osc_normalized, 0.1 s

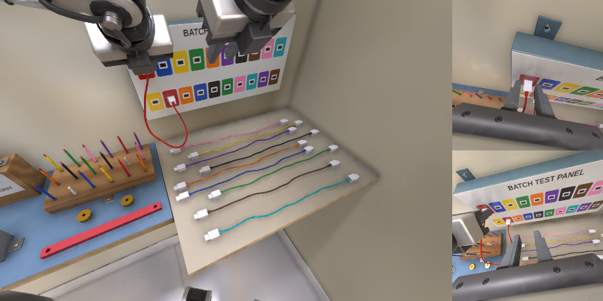R 459 73 293, 57 44 -69, 61 -80 -1, 26. L 475 243 257, 66 40 -64, 52 -85 0, 26. Base. Head 9 46. Camera 120 12 396, 69 11 -71, 15 -99 0

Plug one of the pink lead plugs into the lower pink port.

[0.001, -0.039, -0.018, -0.002, 0.013, -0.028, 0.53, -0.033, -0.026, 0.032, 0.000, 0.000, 0.000, 0.53, 0.000, 0.000, 0.000, 0.000, 0.000]
